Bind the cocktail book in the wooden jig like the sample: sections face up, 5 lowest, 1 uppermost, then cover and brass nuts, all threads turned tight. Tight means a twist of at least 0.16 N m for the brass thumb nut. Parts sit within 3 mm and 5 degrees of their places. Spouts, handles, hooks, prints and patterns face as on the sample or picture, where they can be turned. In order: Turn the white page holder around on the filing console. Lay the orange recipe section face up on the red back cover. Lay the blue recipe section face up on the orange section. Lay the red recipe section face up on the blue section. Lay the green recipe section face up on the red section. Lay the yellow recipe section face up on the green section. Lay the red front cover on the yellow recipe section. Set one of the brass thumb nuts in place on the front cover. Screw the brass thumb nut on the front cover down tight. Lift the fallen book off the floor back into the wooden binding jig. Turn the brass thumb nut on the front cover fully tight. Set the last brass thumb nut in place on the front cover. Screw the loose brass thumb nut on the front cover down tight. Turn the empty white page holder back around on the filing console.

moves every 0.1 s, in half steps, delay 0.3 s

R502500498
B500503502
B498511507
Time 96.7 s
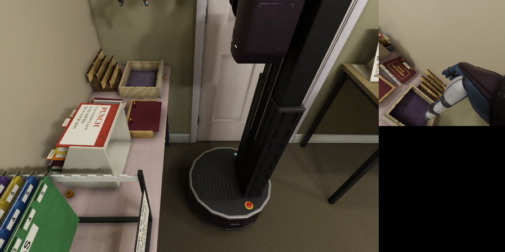C545 R444571493500600500400500495081t513490603i518589604m503590605r489590602l476588586e515532543

R501498496 B496522515
B494534522
B492545529
B490554534
B488559539
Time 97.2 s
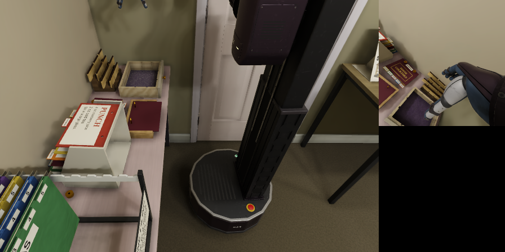C545 R444571485500600499400500492081t513490603i518589604m503590605r489590602l476588586e514532538

B487564542
B487567544
B487569545
B486569545
B487564542
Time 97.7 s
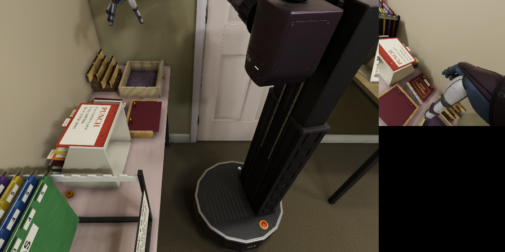C545 R448571438500600500402500479081t513490603i518589604m503590605r489590602l476588586e510532503

B488559539
B490552535
B492544529
B494534522
B496524515
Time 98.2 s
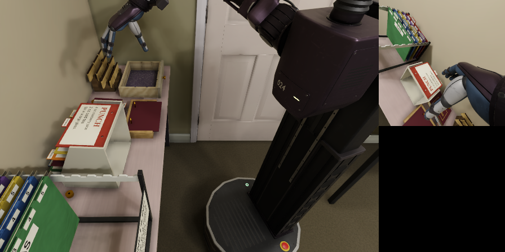C545 R459571387500600500407500464081t513490603i518589604m503590605r489590602l476588586e511533460

R500500502 B498512508
hold
hold
hold
hold
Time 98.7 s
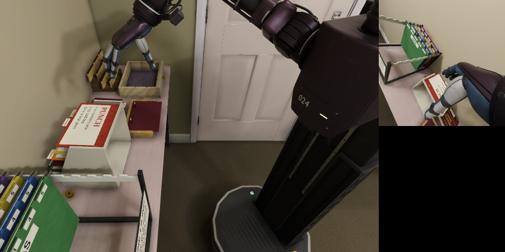C545 R466571367500600500409500459081t513490603i518589604m503590605r489590602l476588586e513533440

hold
R503498495
Ri499500500m500492500r500497501
Ri497500500m500471494r500480500l501490505
R502500500i496500500m501454476r501451484l504464503
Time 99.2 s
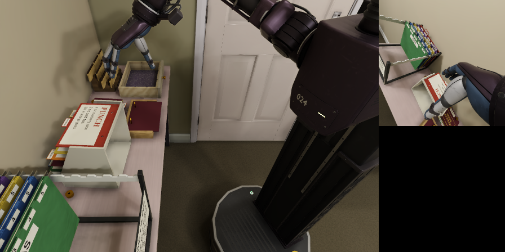C545 R465571368500600500409500459081t513490603i518589604m503590605r489590602l476588586e513532440

Ri496500500m502459464r502450462l506447484
Rm502478468r502469457l505459461
Rr501491473l502483463
Rm500497493l501498482
Rm500500495l500501494
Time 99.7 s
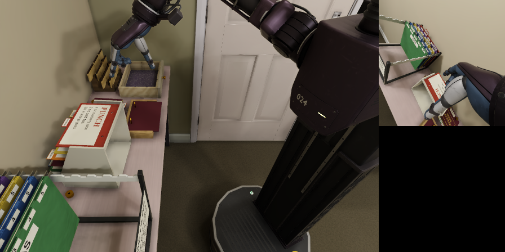C545 R465571368500600500409500459062t513490603i513589604m505540576r491536576l481540581e513532440

Rm500500497r500500498
R503500495498500498500
R508502489493500495500r500500498
R515504479488498490500
R521506468481498483500
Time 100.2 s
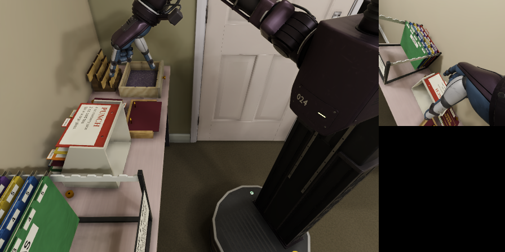C545 R465571368500600500409500459061t513489603i513589604m505536563r491533558l482533551e513532440

R526506459474498476500r500501499e498502498
R532502450467498471500
R537496443460500466500
R540488435455502461500e491514497
R540480433448504454500e493510497
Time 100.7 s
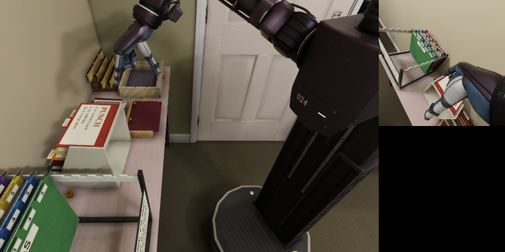C545 R470572361513598486410506457061t513489603i513589604m505536563r491533556l482533550e512533440

R537468429443508449500e493510497
R529452428436514444500e491514495
R517438428431522438500e491516495
R498426438429528435500e491518497
R477420447428534429500e489520496
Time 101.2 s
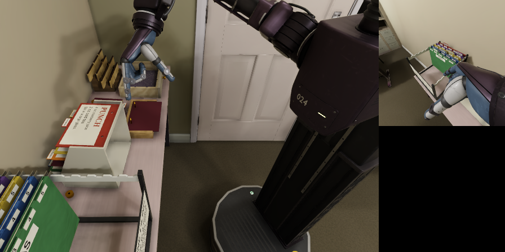C545 R480567345544574449413520455061t513489603i513589604m505536563r491534556l482533550e511535438

R453416461427540425500e489522496
R429422477428548421500e489524496
R404434497430556416500e491524497
R384454519435562411500e491522497
R368484538440566406500
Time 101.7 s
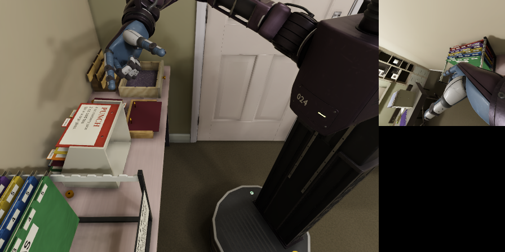C545 R475547331547503412420544459061t513489603i513589604m505536563r491534556l482533550e508539437

R365518554444570404500
R367554568449574401500e491526495
R381588580457574398500e491528495
R401616587465574396500e493526497
R427610589472574401500e493522495
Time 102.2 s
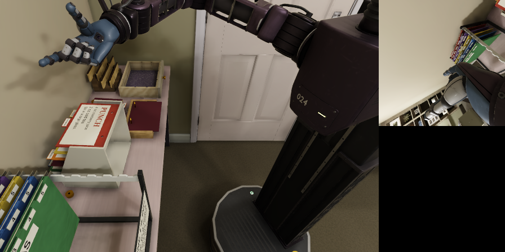C545 R443540338476446419447577464061t513489603i513589604m505536563r491534556l482533550e506544435

R459572582482568414500e495508493
R487538571489560421500e494500491
R506552562488552417500e492504487
R513600553476548405500
R516642546465548400500
